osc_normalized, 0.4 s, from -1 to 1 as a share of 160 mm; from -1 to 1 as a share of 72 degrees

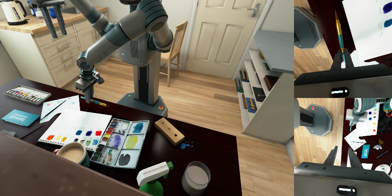R 540 -118 376, 0 0 -100, 100 8 0, 45. L 590 28 53, 2 -23 -97, 99 10 -1, 13. Base. Camera 994 623 610, -67 -37 -64, -49 87 1

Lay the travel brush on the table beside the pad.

[0.000, 0.000, 0.000, 0.000, 0.000, 0.000, 0.30, -0.003, 0.006, -0.014, 0.000, 0.000, 0.000, 1.00, 0.000, 0.000, 0.000]
